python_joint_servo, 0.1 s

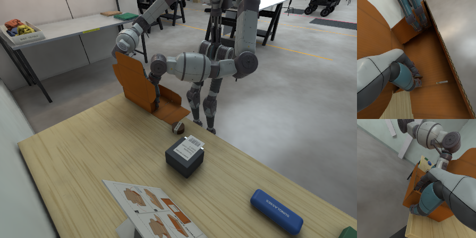R joints 44 43 -50 93 100 -58 -68, 589 -107 43, 2 28 -96, 2 96 28, 54, tips 22 24 153, 30 97 155, 6 100 155. L joints 47 28 -47 92 45 -77 -32, 667 101 23, 7 35 -94, -34 89 30, 0, tips 23 -45 153, 30 -63 152, 5 -61 152. Torso joints 553. Base. Camera 1155 769 643, -53 -52 -67, -69 73 -2
right.servo_j([0.761, 0.756, -0.878, 1.628, 1.741, -1.011, -1.190])
right.gripper.move(0.054)
right.move_thumb(0.022, 0.024, 0.153)
right.move_index(0.030, 0.097, 0.155)
right.move_middle(0.006, 0.100, 0.155)
left.servo_j([0.813, 0.489, -0.828, 1.612, 0.790, -1.345, -0.556])
left.gripper.move(0.000)
left.move_thumb(0.023, -0.045, 0.153)
left.move_index(0.030, -0.063, 0.152)
left.move_middle(0.005, -0.061, 0.152)
torso.move(0.553)
base.move(0.000, 0.000, 0.000)

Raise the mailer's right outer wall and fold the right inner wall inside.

right.servo_j([0.766, 0.755, -0.879, 1.626, 1.735, -1.011, -1.184])
right.gripper.move(0.048)
right.move_thumb(0.022, 0.027, 0.152)
right.move_index(0.030, 0.092, 0.155)
right.move_middle(0.006, 0.097, 0.154)
left.servo_j([0.814, 0.485, -0.842, 1.601, 0.771, -1.346, -0.558])
left.move_thumb(0.026, -0.077, 0.140)
left.move_index(0.029, -0.048, 0.146)
left.move_middle(0.006, -0.055, 0.149)
torso.move(0.552)
